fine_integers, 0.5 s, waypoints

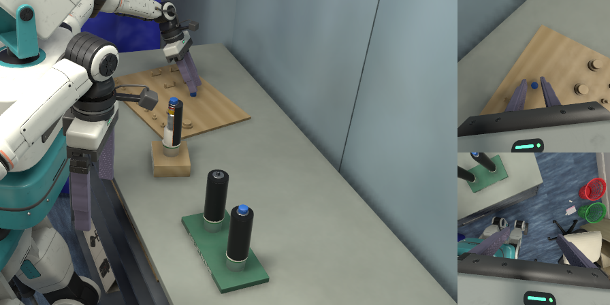R 300 -279 1152, 0 0 -100, 0 -100 0, 128. L 327 762 808, 45 -6 -89, -13 -99 0, 37. Base. Camera 557 -1138 1864, -4 83 -56, 99 12 10
30009,-27946,115158,-31403,3,-5,12800,32714,76234,80835,30220,-2013,7251,3682,0,0,0

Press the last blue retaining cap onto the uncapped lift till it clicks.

30024,-27928,115156,-31405,1,-4,12800,32618,76299,79289,30224,-2008,7250,3682,1,0,-3
